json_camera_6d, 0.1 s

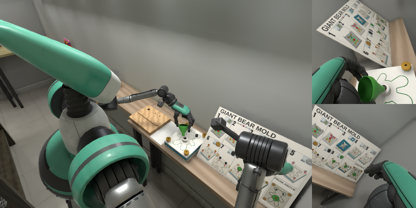R 263 191 466, 3 80 60, 83 -35 43, 96, tips 15 -12 123, 21 106 124, 4 106 125, -13 107 122, -28 104 102. L 153 118 959, 13 89 44, -92 -6 38, 49, tips 15 -14 125, 23 -79 126, 6 -78 125, -10 -42 57, -22 -41 52. Base. Camera 810, -3 -80 -60
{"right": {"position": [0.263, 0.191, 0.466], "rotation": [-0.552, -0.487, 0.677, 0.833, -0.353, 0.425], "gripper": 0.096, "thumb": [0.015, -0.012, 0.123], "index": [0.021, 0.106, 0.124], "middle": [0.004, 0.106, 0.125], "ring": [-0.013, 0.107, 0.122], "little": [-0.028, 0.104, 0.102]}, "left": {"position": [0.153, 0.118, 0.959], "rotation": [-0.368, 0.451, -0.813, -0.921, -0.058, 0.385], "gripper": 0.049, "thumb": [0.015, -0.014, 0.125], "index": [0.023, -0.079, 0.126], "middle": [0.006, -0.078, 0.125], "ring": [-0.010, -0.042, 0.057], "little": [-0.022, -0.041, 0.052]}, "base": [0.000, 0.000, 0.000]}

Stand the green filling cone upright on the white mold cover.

{"right": {"position": [0.263, 0.191, 0.466], "rotation": [-0.552, -0.487, 0.677, 0.833, -0.353, 0.425], "gripper": 0.096, "thumb": [0.015, -0.012, 0.123], "index": [0.021, 0.106, 0.124], "middle": [0.004, 0.106, 0.125], "ring": [-0.013, 0.107, 0.122], "little": [-0.028, 0.104, 0.102]}, "left": {"position": [0.156, 0.123, 0.948], "rotation": [-0.314, 0.582, -0.750, -0.941, -0.083, 0.329], "gripper": 0.034, "thumb": [0.015, -0.021, 0.123], "index": [0.024, -0.075, 0.125], "middle": [0.006, -0.074, 0.124], "ring": [-0.010, -0.043, 0.057], "little": [-0.021, -0.041, 0.052]}, "base": [0.000, 0.000, 0.000]}
